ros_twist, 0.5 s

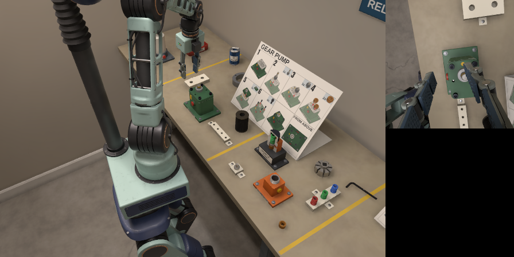R 295 384 1062, -4 14 -99, 96 26 0, 51. Base. Camera -48 -648 1805, 22 67 -71, 93 -37 -6

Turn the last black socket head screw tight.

twist: {linear: {x: 0.007, y: -0.137, z: 0.100}, angular: {x: 0.61, y: 0.06, z: -0.54}}
gripper: {position: 0.090}
cmd_vel: {linear: {x: 0.000, y: 0.000}, angular: {z: 0.000}}
